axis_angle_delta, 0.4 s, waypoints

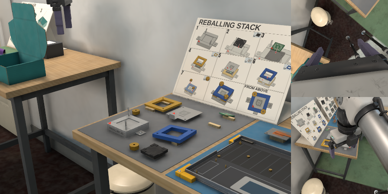R 506 321 280, 0 0 -100, 0 -100 0, 110. Base. Camera 804 -899 471, -3 94 -34, 100 2 -5

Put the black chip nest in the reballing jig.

position: 0.0 0.0 0.0; rotation: 0.94 -0.07 0.34 0.1
base: 5.1 -7.7 4.2
